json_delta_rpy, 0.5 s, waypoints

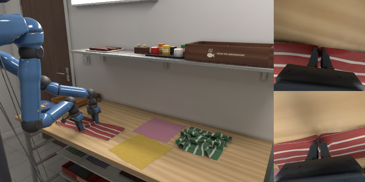R 387 -164 18, 30 0 -95, 3 100 1, 13. L 529 -173 16, 12 0 -99, -3 -100 0, 15. Base. Camera -571 -1250 724, 80 52 -30, 54 -84 -2

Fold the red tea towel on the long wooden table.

{"right": {"position": {"x": -0.6, "y": -0.4, "z": -3.4}, "grip": 0.09}, "left": {"position": {"x": 0.1, "y": 0.9, "z": -2.9}, "rotation": {"roll": 0.4, "pitch": -0.1, "yaw": 0.0}, "grip": 0.06}, "base": {"forward": 0.1, "left": 0.0, "turn_left": 0.0}}
